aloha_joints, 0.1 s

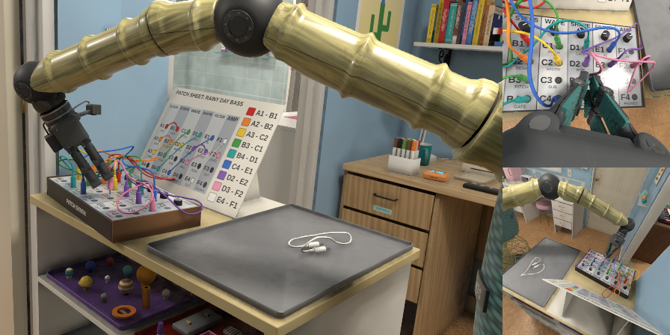R joints 114 -2 -15 47 -9 -90 133, 923 -364 919, -40 -35 -85, -66 75 0, 5. Torso joints 534. Base. Camera 329 594 1217, 25 -94 -23, -96 -27 8
[1.987, -0.038, -0.264, 0.820, -0.151, -1.564, 2.329, 0.05, 0.534, 0.000, 0.000, 0.000]

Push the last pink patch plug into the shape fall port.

[1.976, -0.038, -0.266, 0.810, -0.153, -1.574, 2.327, 0.00, 0.534, 0.000, 0.000, 0.000]
